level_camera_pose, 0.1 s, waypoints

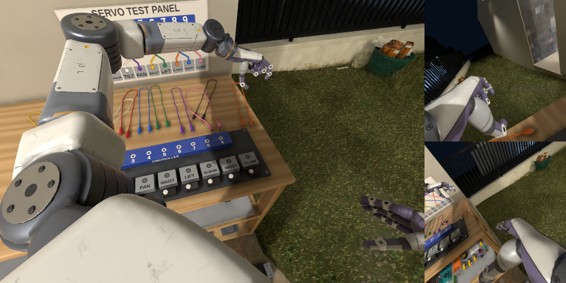R 351 420 120, -76 53 37, 51 15 85, 96, tips 15 -12 123, 21 106 124, 4 106 125, -13 107 122, -28 104 102. L 162 355 577, 36 92 -17, -92 33 -19, 41, tips 16 -7 121, 16 -83 117, 6 -43 75, -10 -40 66, -22 -39 60. Base. Head 40 50. Camera 527, 0 77 64, 100 0 0
R588605280424553537551515585096t500500500i500500500m500500500r500500500l500500500 L541589394536592483408533481041t500500500i500500500m500500500r500500500l500500500 B500500500 E500500

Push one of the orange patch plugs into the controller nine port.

R588605280424554536551515585096 L535604398514597478402511486027t501488486i501510491m500501501l500500501 B500500501 E499500
